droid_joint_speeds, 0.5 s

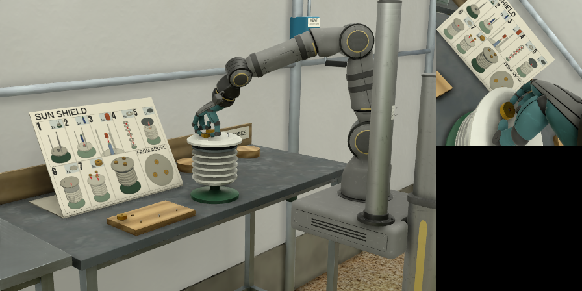R joints -27 4 14 108 -34 44 58, 426 251 1025, -1 0 -100, 100 6 -1, 20, tips 13 16 90, 14 62 92, 5 37 59. Torso joints 516. Base. Camera -687 1350 1355, 68 -70 -22, -72 -70 0

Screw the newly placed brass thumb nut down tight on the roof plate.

[0.37, 0.09, -0.07, -0.11, 1.87, 0.01, -3.16, 0.76, 0.000, 0.000, 0.000, 0.000, -0.003, -0.002, 0.000, 0.000, 0.002, 0.000, 0.000, 0.000, 0.000]
